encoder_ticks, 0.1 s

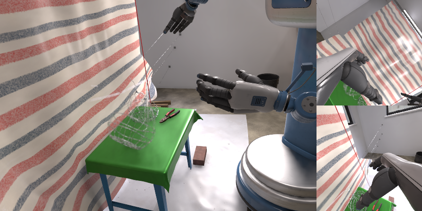R joints -42 126 14 144 60 -101 -137, 484 -528 571, 59 -39 -70, -58 -81 -3, 136, tips 21 -15 175, 30 148 177, 6 149 178, -18 150 173, -40 147 146. L joints 6 47 -38 106 0 25 132, 605 103 472, -2 -99 15, -100 1 -9, 136, tips 21 15 175, 30 -148 177, 6 -149 178, -18 -150 173, -40 -147 146. Torso joints 451. Camera 1090 710 741, -33 -84 -43, -90 41 -12
1574,3481,2208,3688,2731,896,494,136,21,-15,175,30,148,177,6,149,178,-18,150,173,-40,147,146,2122,2582,1618,3250,2050,2334,3546,136,21,15,175,30,-148,177,6,-149,178,-18,-150,173,-40,-147,146,451

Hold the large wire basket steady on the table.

1574,3481,2208,3688,2731,896,493,136,26,-13,176,30,151,176,6,149,178,-18,150,173,-40,147,146,2122,2583,1618,3250,2051,2334,3546,136,21,15,175,30,-148,177,6,-149,178,-18,-150,173,-40,-147,146,451
